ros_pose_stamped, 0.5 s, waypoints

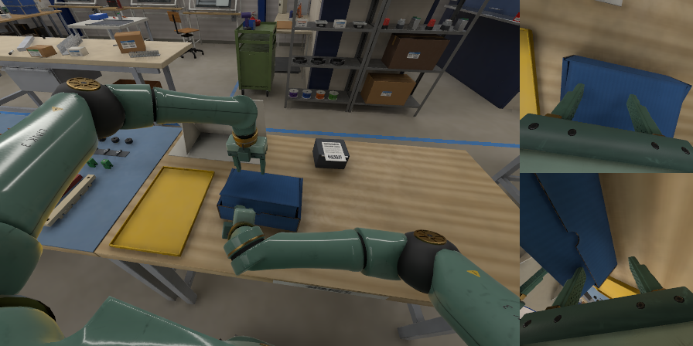R 390 169 920, 60 39 -69, -74 -6 -67, 70. L 556 182 974, 6 -5 -100, 9 -99 6, 70. Base. Head 17 46. Camera 126 23 1427, 67 20 -72, 28 -96 0
right_pose: {position: {x: 0.3904, y: 0.1685, z: 0.9202}, orientation: {x: -0.719, y: 0.574, z: -0.122, w: 0.372}}
right_gripper: {position: 0.0696}
left_pose: {position: {x: 0.5563, y: 0.1817, z: 0.9735}, orientation: {x: 0.998, y: 0.046, z: 0.030, w: 0.029}}
left_gripper: {position: 0.0699}
base: {forward: 0.0000, left: 0.0000, turn_left: 0.000}
head: {pan: 0.289, tilt: 0.802}

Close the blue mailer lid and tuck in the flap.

right_pose: {position: {x: 0.3616, y: 0.1339, z: 0.9501}, orientation: {x: -0.720, y: 0.574, z: -0.121, w: 0.371}}
left_pose: {position: {x: 0.5179, y: 0.1736, z: 0.9516}, orientation: {x: 0.998, y: 0.045, z: 0.042, w: -0.001}}
base: {forward: 0.0000, left: 0.0001, turn_left: 0.000}
